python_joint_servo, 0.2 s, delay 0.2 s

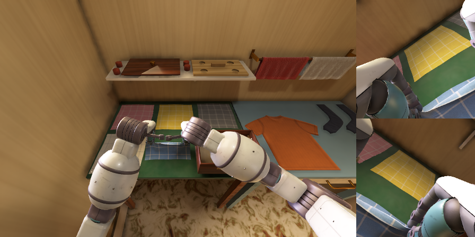R joints 54 32 -54 123 14 -94 60, 601 -43 90, 0 0 -100, 100 0 0, 0, tips 22 47 154, 30 66 155, 6 65 155. L joints 29 12 -15 126 3 -95 19, 605 138 91, 0 1 -100, -100 0 0, 0, tips 17 -47 154, 26 -63 155, 5 -62 155. Torso joints 495. Base. Head 0 46. Camera 187 0 683, 70 0 -72, 0 -100 0
right.servo_j([0.934, 0.564, -0.941, 2.152, 0.250, -1.636, 1.045])
right.gripper.move(0.000)
right.move_thumb(0.022, 0.047, 0.154)
right.move_index(0.030, 0.066, 0.155)
right.move_middle(0.006, 0.065, 0.155)
left.servo_j([0.509, 0.217, -0.271, 2.193, 0.047, -1.651, 0.335])
left.gripper.move(0.000)
left.move_thumb(0.017, -0.047, 0.154)
left.move_index(0.026, -0.063, 0.155)
left.move_middle(0.005, -0.062, 0.155)
torso.move(0.495)
base.move(0.000, 0.000, 0.000)
head.move(-0.002, 0.798)

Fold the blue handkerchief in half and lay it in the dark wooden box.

right.servo_j([0.943, 0.561, -0.934, 2.162, 0.260, -1.654, 1.042])
right.move_thumb(0.024, 0.079, 0.142)
right.move_index(0.029, 0.047, 0.147)
right.move_middle(0.007, 0.054, 0.150)
left.servo_j([0.517, 0.216, -0.269, 2.205, 0.047, -1.663, 0.334])
left.move_thumb(0.024, -0.077, 0.142)
left.move_index(0.028, -0.043, 0.147)
left.move_middle(0.007, -0.053, 0.150)
